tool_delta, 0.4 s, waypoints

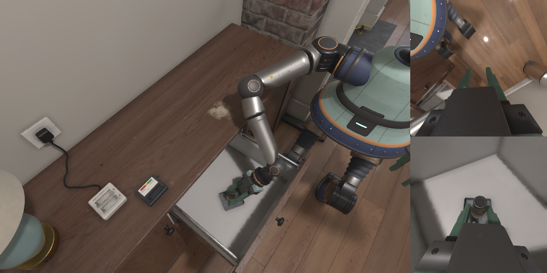R 68 898 310, -66 73 -20, -28 0 96, 38. L 498 585 255, 1 100 0, 27 0 -96, 35. Camera 932, -3 83 56, 100 4 0

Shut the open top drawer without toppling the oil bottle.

R500500498500500501510 L500500500500500500501
